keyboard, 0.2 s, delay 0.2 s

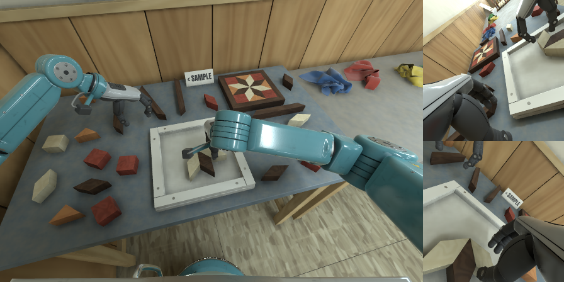R 3 449 315, 0 100 0, -15 0 99, 38, tips 15 19 125, 21 73 125, 4 72 125. L -237 416 411, 0 100 0, -79 0 -62, 56, tips 15 -11 124, 21 -82 125, 4 -82 125. Base. Camera 518, 0 80 61, 100 0 0

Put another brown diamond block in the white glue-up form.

R> d14 r11 w1 e3 z17 thumb 0 -7 0 index 0 6 0 middle 0 7 0
